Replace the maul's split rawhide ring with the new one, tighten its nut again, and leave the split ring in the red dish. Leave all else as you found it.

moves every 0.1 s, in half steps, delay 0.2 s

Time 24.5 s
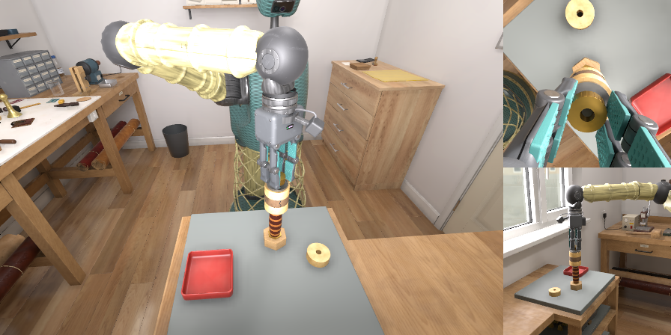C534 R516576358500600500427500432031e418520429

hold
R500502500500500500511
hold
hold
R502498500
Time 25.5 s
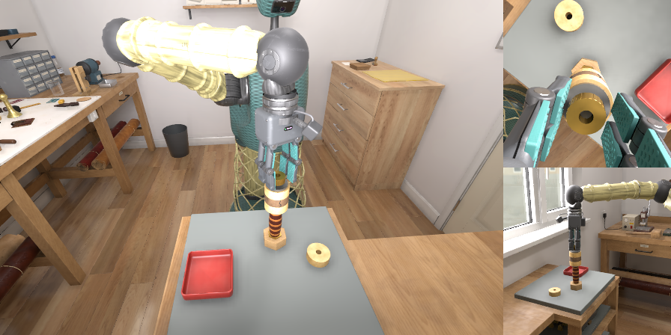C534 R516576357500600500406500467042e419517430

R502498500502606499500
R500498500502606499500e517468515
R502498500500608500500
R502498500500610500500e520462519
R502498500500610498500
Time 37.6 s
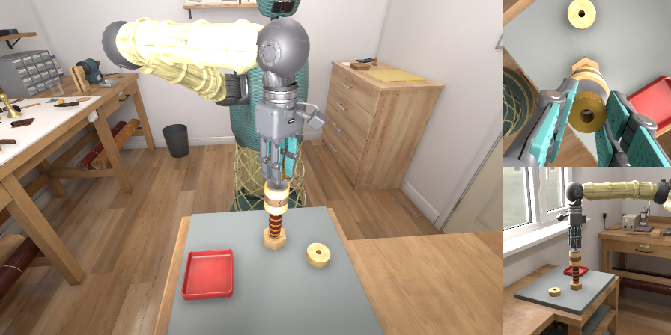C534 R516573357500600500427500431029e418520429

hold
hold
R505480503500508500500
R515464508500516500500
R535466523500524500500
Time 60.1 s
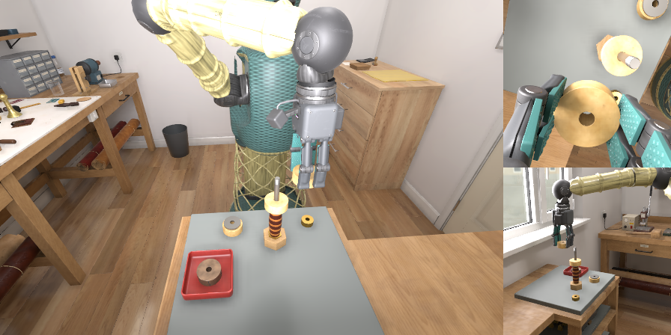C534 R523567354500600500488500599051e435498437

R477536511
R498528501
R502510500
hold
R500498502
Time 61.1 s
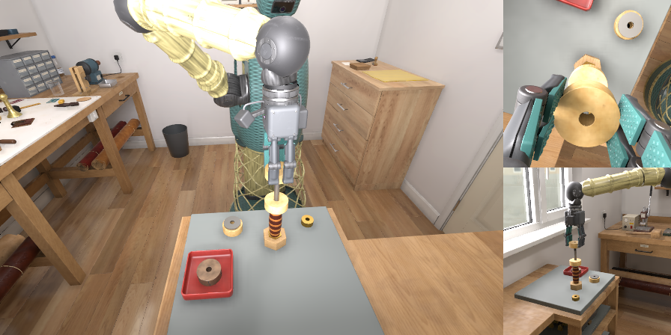C534 R515574358500600500488500599051e428499439

R500538500
R502542500498500500500e495516488
R502542500
R500540500
R500532500
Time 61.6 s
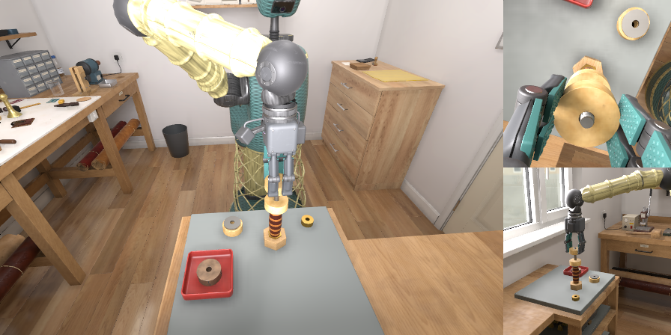C534 R516583358500600500488500599051e427502437

R502522500
R502510500
hold
hold
R500502500500500500517
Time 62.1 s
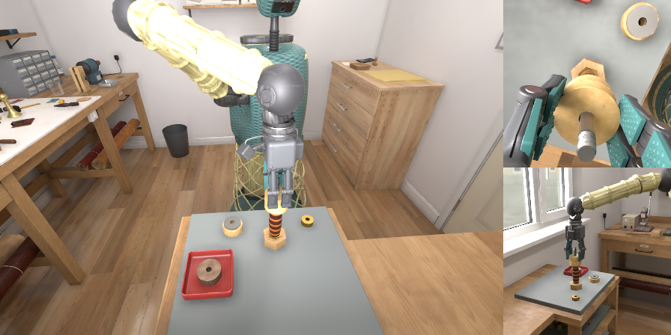C534 R515589358500600500488500599051e427503436

hold
hold
hold
R501486502
R502466500
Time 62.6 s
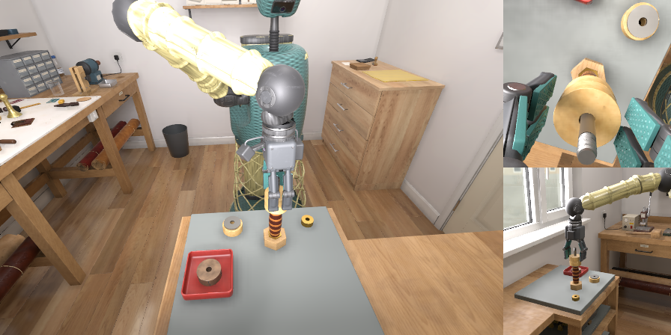C534 R515590358500600500488500599068e427504436

R502446500e499486510
R501436502e499484512
R498432501e500482515
R493434502e500482516
R477446511500500500504e481486524
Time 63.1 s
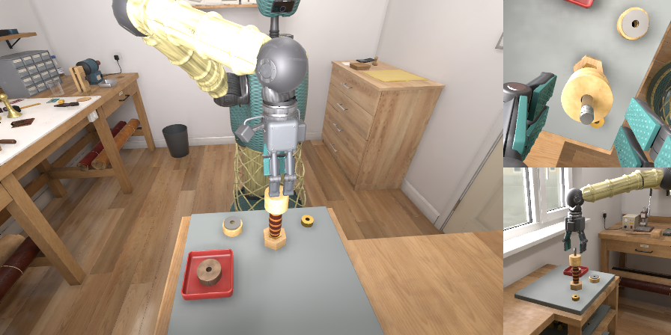C534 R515576358500600500488500599068e427500439

R445468521e455492532
R420500529500500500504e431502536
R411530533e421514536
R420560531e425526528
R436580525e438532515
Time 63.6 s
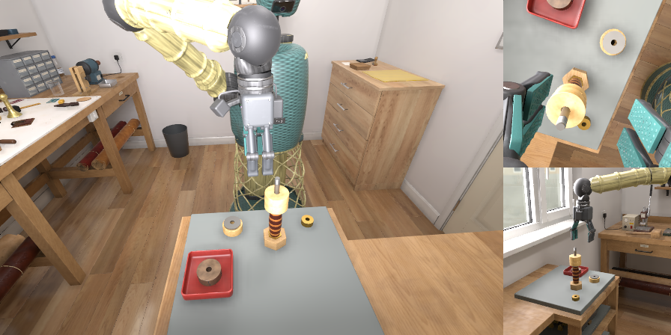C534 R500572363500600499488501599074e413499447

R452596519e456536503
R468604513e469536492
R480606507e481536485
R488602505e491532479
R493590504e495530480
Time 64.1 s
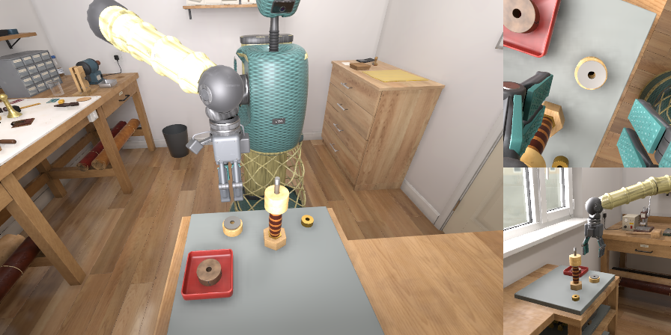C534 R487600368500600500487500599074e402508448

R498564501e500522484
R500538502e501514488
R500514500
hold
hold
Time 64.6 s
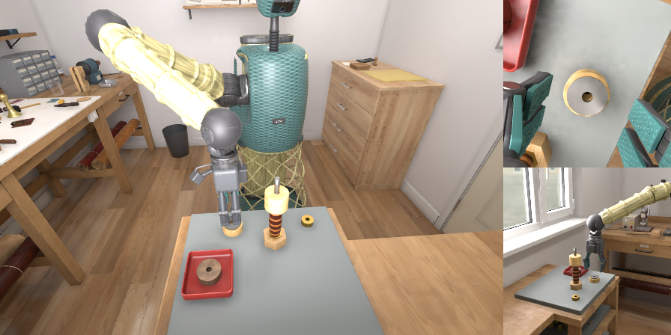C534 R486612368500600500488500599074e401513444

R502498500
R502508500
R502524500
R502542500
R502550500
R500548500e504520484
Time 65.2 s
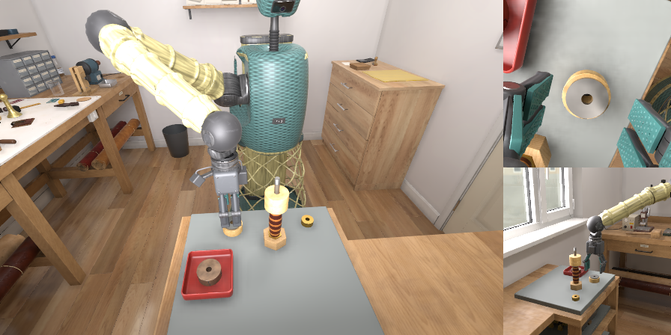C534 R486616368500600500488500599074e402515443

R500540500e502518486
R500526500e501514490
R501512502
hold
hold
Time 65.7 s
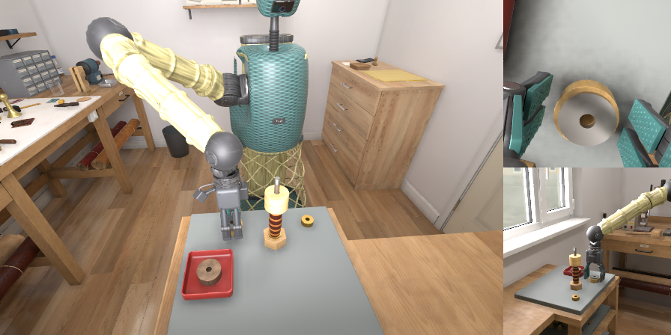C534 R486626368500600500488500599074e402518440

hold
R500500500500500502460
R500498500500500502460
R502498500500500500460
R502500500500500500460
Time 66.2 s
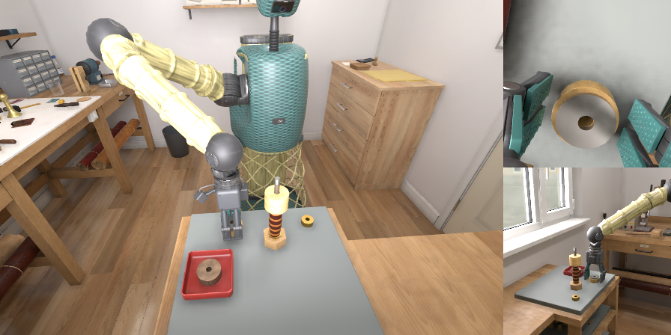C534 R486627369499600500487500599068e402518440

R500502500500500500490
R500500500500500500490
R500488500500500500490
R500466500
R502434500
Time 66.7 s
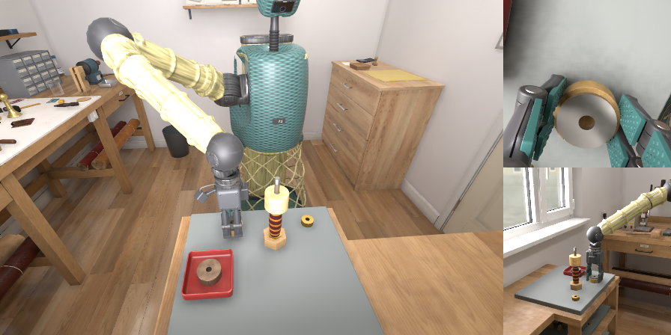C534 R486626368500600500488500599051e402518440

R501406502e493472527
R504392501e493470529
R507388498e502466525
R514388495e511464521
R522388495
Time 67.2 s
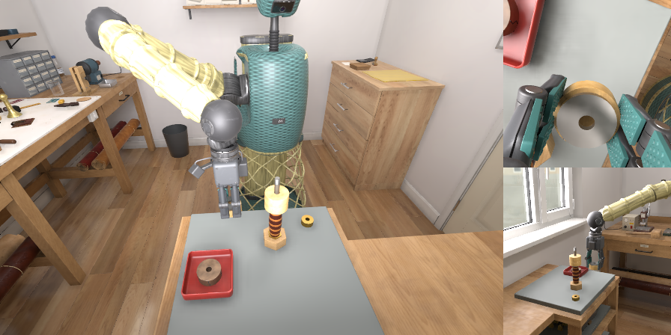C534 R487602368500600500488500599051e401510447

R529392491
R541396486e539464502
R557408479
R573424473
R585450468
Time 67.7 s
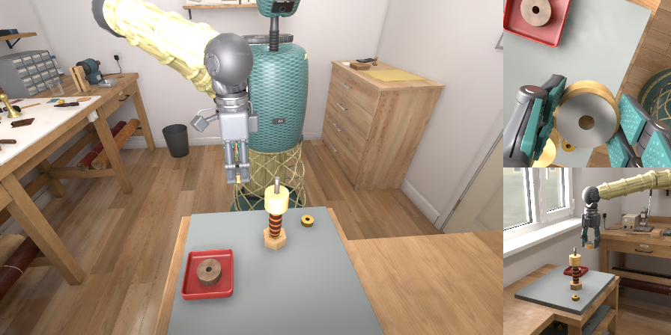C534 R498572364500600500488500599051e410500449

R591482467e578494460
R573512473
R539532483
R512530495
R500514500
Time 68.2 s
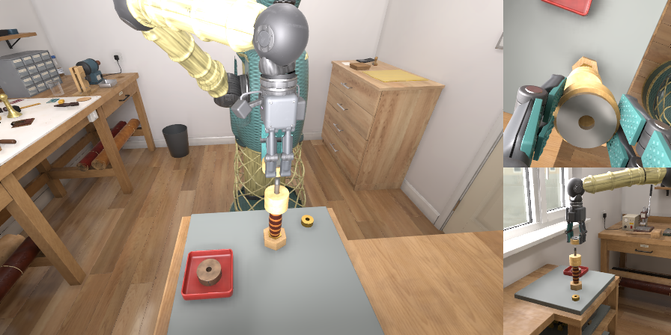C534 R516571358499600500488500599051e428498440

hold
hold
hold
R500504502
R500512502
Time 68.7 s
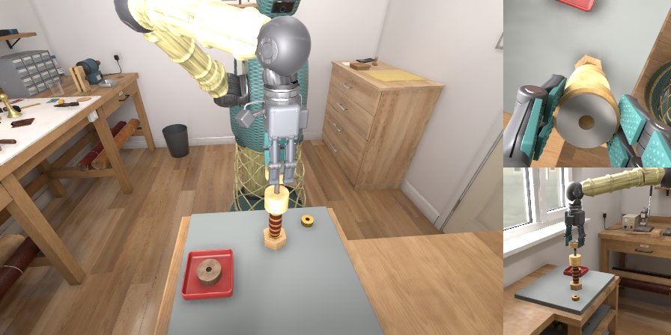C534 R516573358499600500487500599051e428498440

R500522500
R500528500
R500534500
R500538500
R502532500
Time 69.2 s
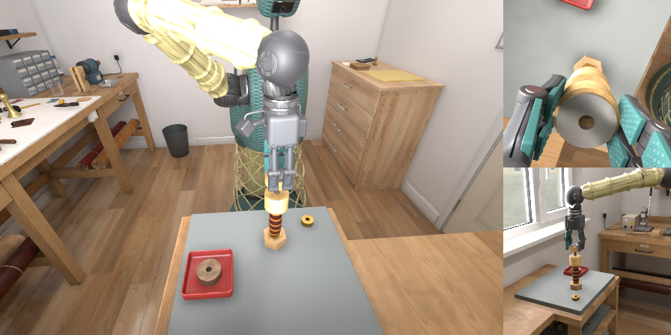C534 R516579358499600500487500599051e428500438

R502520500e494512492
R501508502e493510494
Re496504499
hold
hold
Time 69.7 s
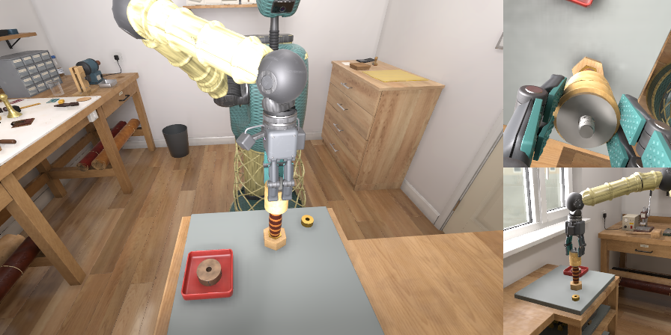C534 R516584358499600500488500599051e427502437

R500502500500500500517
hold
hold
hold
R502496500500498500500
R500480500500492500500
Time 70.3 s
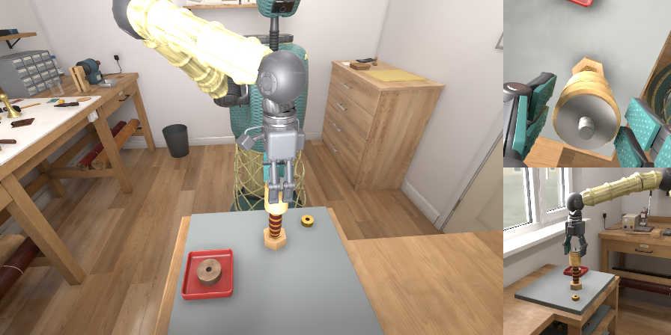C534 R515585358499600500488500599068e427502437

R500460500500484500500
R500446502500480500500
R503440503500476500495
R515444508500476500500
R527454517500474500492
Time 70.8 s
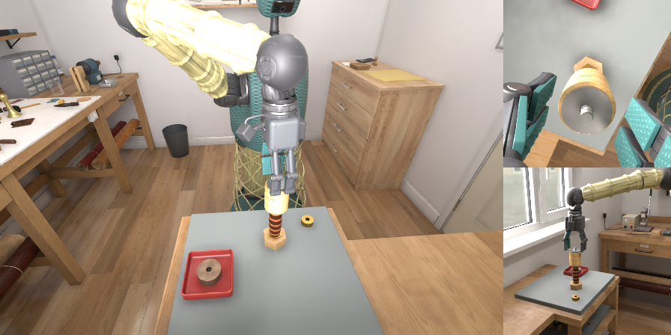C534 R515576358500600500475500597068e427500439

R548476531500470500500e516496496
R564502541500468502497e522502487
R566530540500466502500
R561548536500466500500
R548564531500466500500
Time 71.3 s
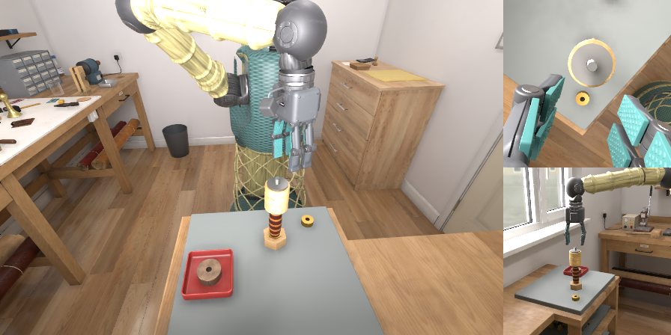C534 R527569365499600500450500586054e431499437

R537574524500466500500
R529580518500466498500e504538468
R524584512500464498500e501544465
R516586508500464500500e502544468
R511586507500466500500e503540472
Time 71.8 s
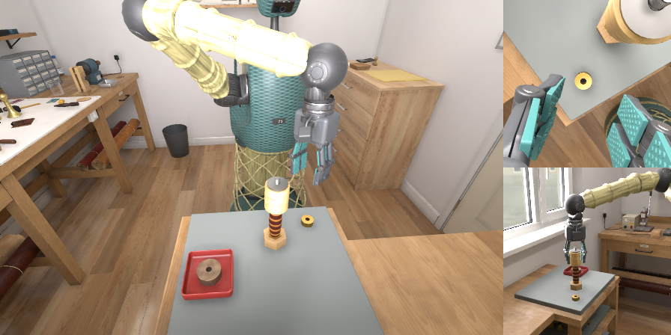C534 R538588372500600500425500566054e434507430

R507584506500468500500e501542473
R503580503500468500500e501542473
R502564500500474500500e499536479
R502544500498482500500
R502522500498492500500
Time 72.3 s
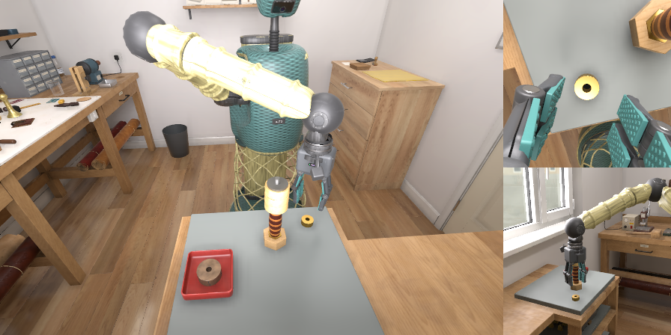C534 R540611373499600500408499539054e435518423

hold
hold
hold
R500512502
R500528500
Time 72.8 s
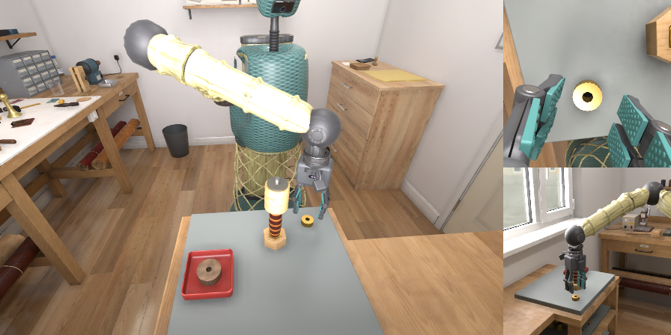C534 R540615373500600500406500534054e435519422

R500540500
R500544500
R500538500e501520488
R502526500
R500514500
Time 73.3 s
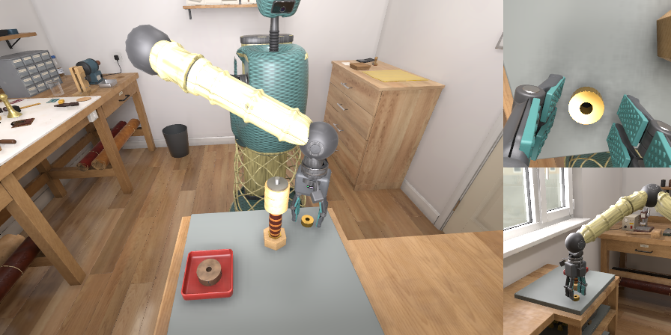C534 R540625373500600500406500534054e436523420

hold
hold
R501500502500500500460
R501500502500500500460
R500500500500500500460
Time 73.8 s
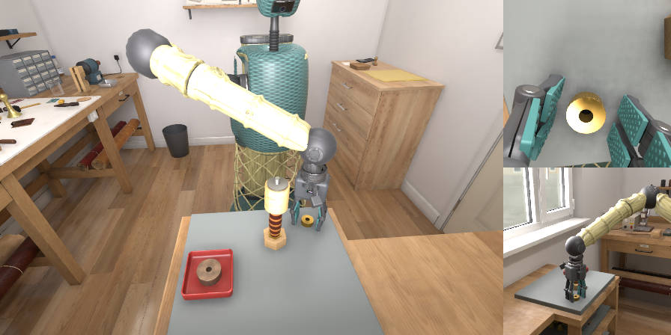C534 R540627374500600500406500534044e437524419

R500498500500500500467
R500496500500498500500
R500478500500492500500
R500454500500482500500
R500430502500474500500e486484513
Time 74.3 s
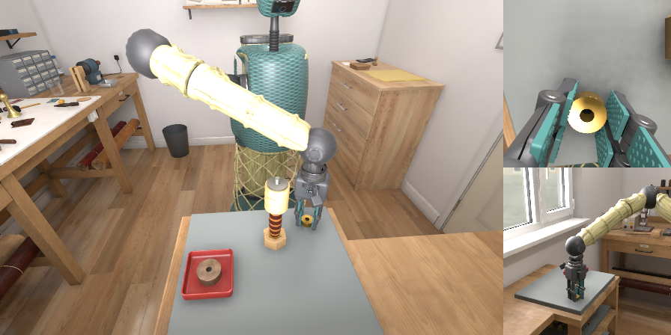C534 R540625373500600500405500531029e436523419

R500414502500468500500e484482514
R498406500500464500500e485478517
R497406497500464502500e489478518
R495406497500464502500e490480516
R491406494500464500500e488482515
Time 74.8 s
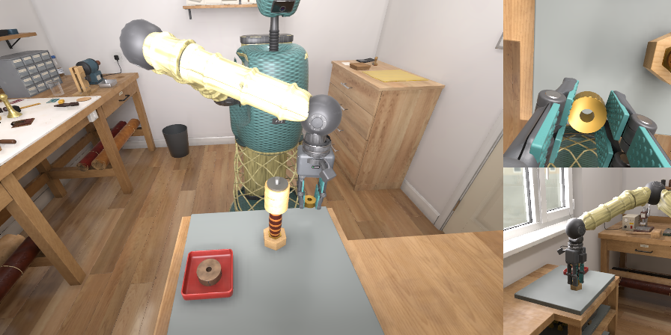C534 R539603373500600500400500502029e432518424

R484408490500464500500e486484515
R478410488500464502500e486486515
R471414482500464502500e484488514
R464420479500462502500e482494512
R451434467500464500500
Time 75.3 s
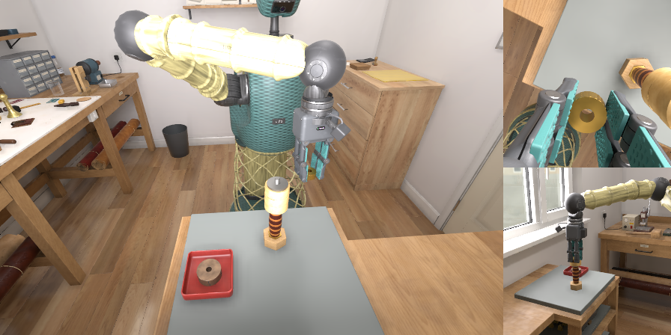C534 R534578370500600500405500468029e428514428

R438450460500464500500
R431476456500464502500
R434502459500466502500
R458524471500474502500e475530494
R481534487500482502500
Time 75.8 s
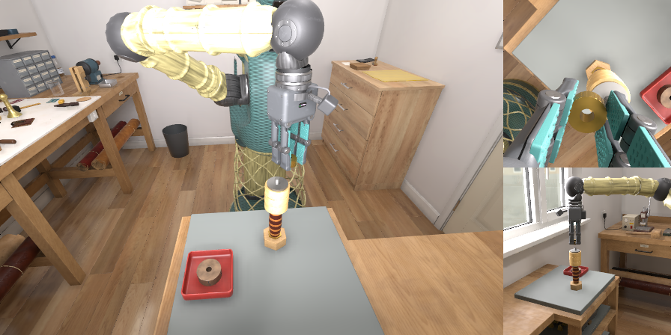C534 R519568359500600500422500438029e420517430

R497522497500490502500
hold
R503498503
hold
hold
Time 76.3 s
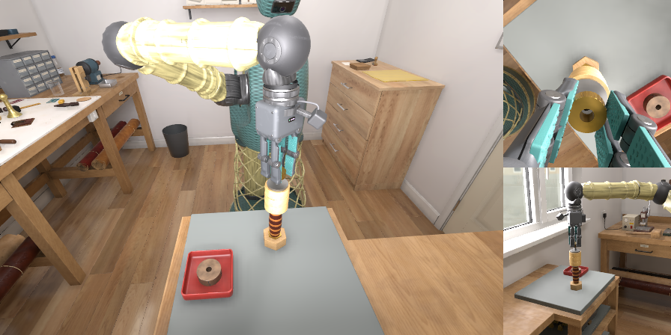C534 R516572358499600500427500431029e418520429

hold
R500502502
R500506502
R500510500
R500510500
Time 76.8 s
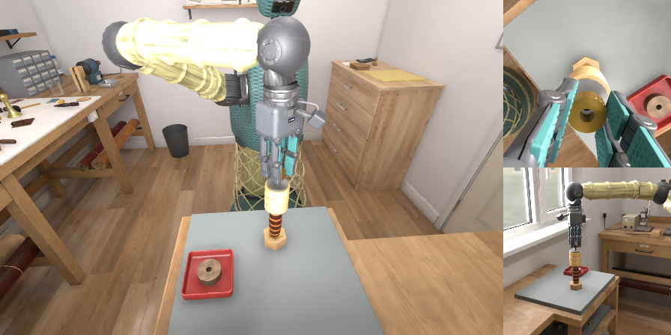C534 R516573358499600500427500431029e418520429

R500510500
R500510500
R500506500
hold
hold
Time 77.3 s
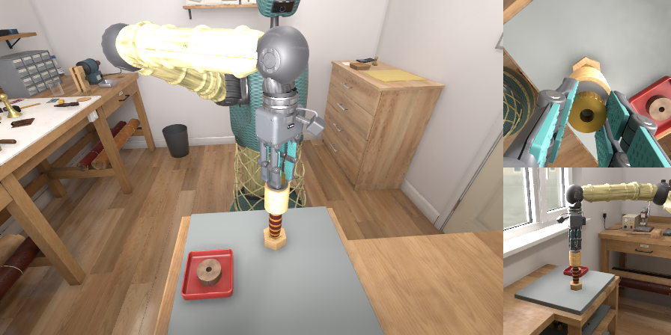C534 R516576358500600500427500431029e417521428

R500502500500544500500
R500502500500588498500e505476512
R502500500500604498500e507474512
R501500502500606498500
R501498502500606498500e511470515
R501498502500606498500
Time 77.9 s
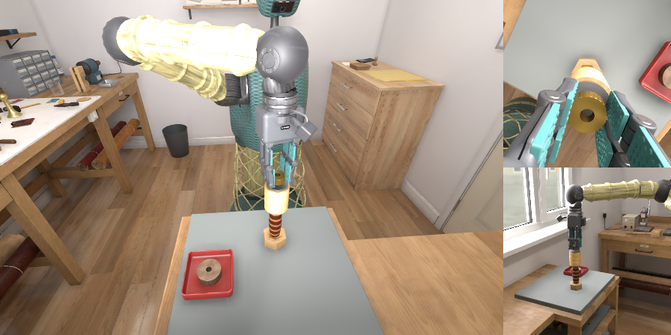C534 R516576358499600500401499486029e419515431

R502498500501606496500
R504498501501606496500e514466516
R504498501501606496500
R502498500501608496500e518464519
R502498500501610496500
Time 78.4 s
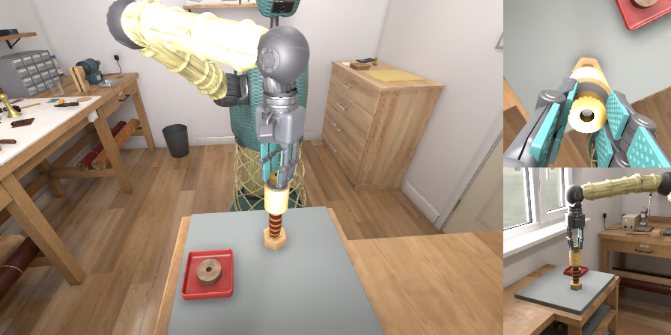C534 R516576358499600500435499576029e424505436

R502498500500610498500e526462521
R502498500500612498500
R502498500500612498500e533458523
R502498499500610498500
R502498499500610498500e542458523
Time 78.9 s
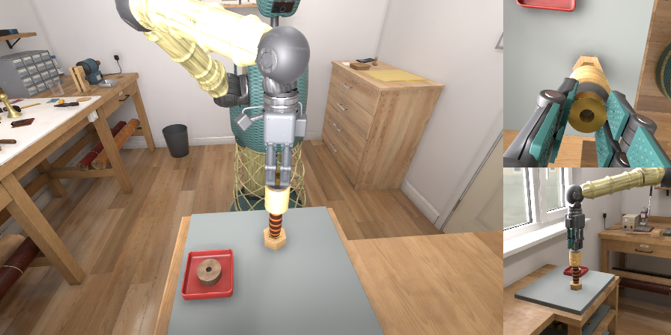C534 R516576358500600500533500594029e432494442

R502498500502610499500
R500498500502610499500e549460527
R500498500503610497500
R502498500501610496500e555462526
R502498500500612498500
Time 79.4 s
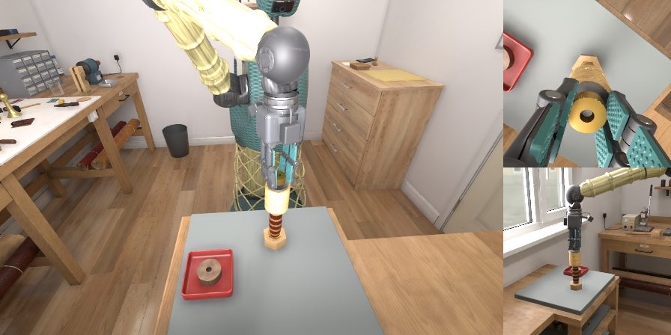C534 R515576357499600500598501520029e445483449

R502498500500612498500e563466528
R500498500501610496500
R498498500501610496500
R500498500500610498500e575474529
R502498500500610498500
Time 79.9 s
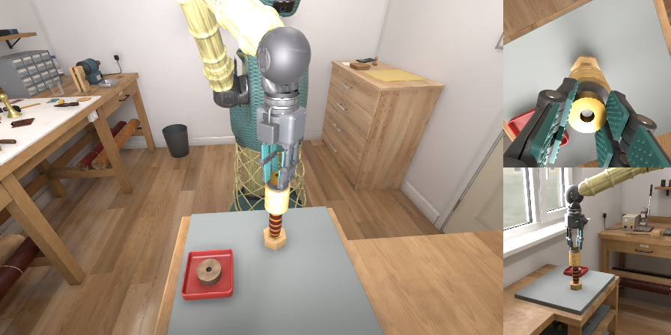C534 R515576357500600500566500425029e463474457

R500498500500610498500
R500498502500610498500e586488528
R500498502500612500500e586492526
R500498502500612500500
R500498502502610500500
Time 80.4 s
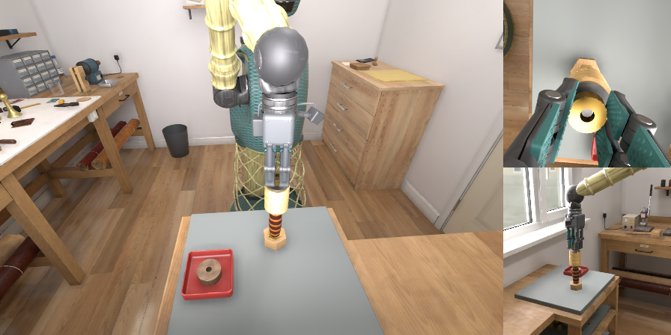C534 R515576357501600500469500405029e485470464

R501498502502610500500e591510517
R501498502502582500500
R501498502502538500500
hold
hold
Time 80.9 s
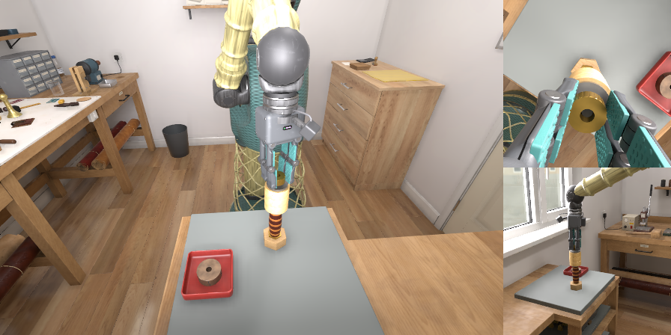C534 R515576357499600499406499465029e504471468

R500498502500498500513
hold
hold
hold
R500502500502490500500
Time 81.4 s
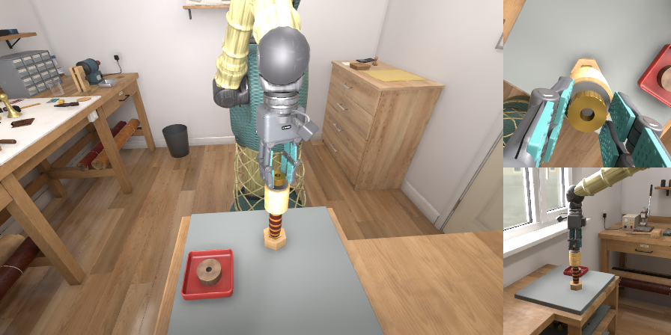C534 R515576358499600499406499465042e504471469

R502500500500450500500
R502500499500410500500e425490485
R498498500500392500500
R498498500500390500500e406498478
R502498500500390502500
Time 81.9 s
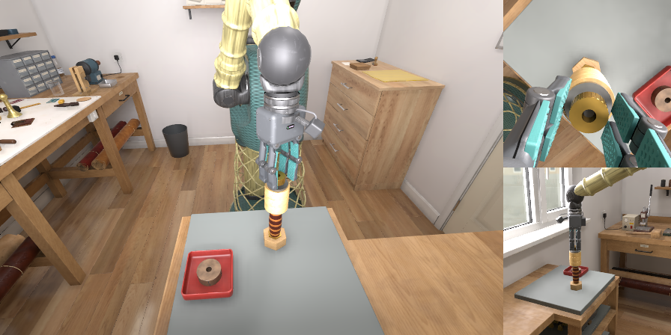C534 R515576358500600500432500427042e491470466

R502498500498390501500e409508475
R502500500498390500500
R500500500500390500500
R500500500500390502500e417524469
R502500500500390502500
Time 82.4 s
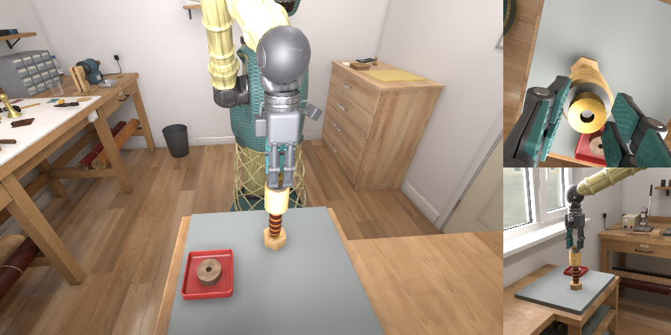C534 R515576358500600500529500404042e468472459

R500500500500390500500
R500500500500390500500e425536469
R500500500500390502500
R500502500500390502500e436540469
R502500500500390502500
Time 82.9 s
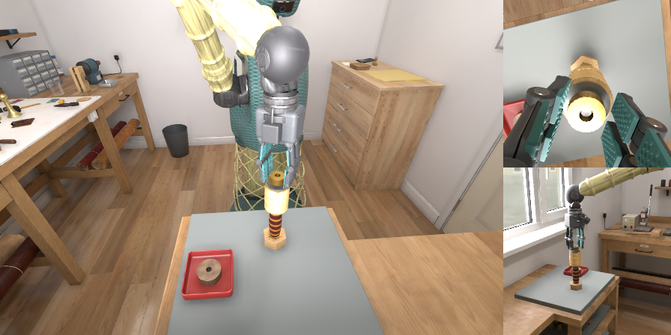C534 R515576358500600500597500476042e448481451

R500500500498390500500e443544471
R502502500498390500500
R500500502500390502500e454546472
R502500500500388502500
R500502500500390502500e461546474
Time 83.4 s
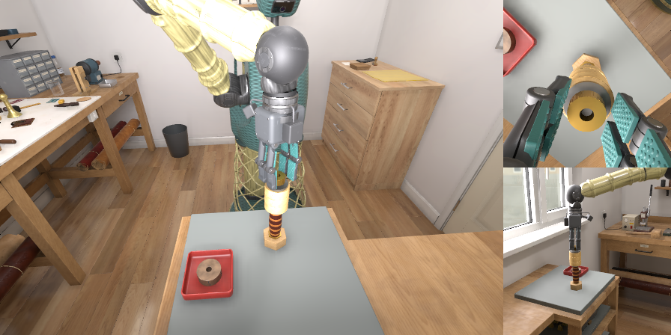C534 R515576358500600500569500572042e433492443

R500502500500390502500
R500500500500390502500e470542478
R502500500498390501500
R502500500498390501500e474542479
R500500500500392502500
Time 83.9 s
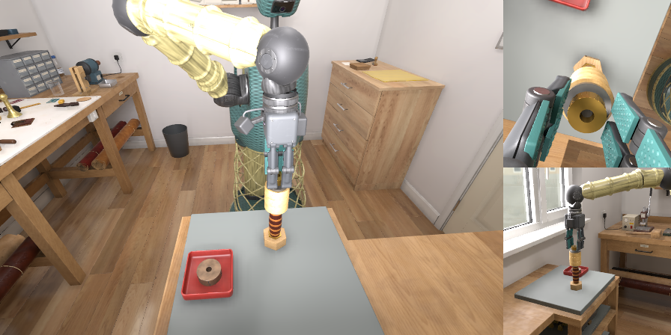C534 R516576358499600500472500596042e425504437

R500502500500394502500
R502500500500394502500e482538481
R502498500500394502500
R500502500500394502500
R500502500500394500500e487536484
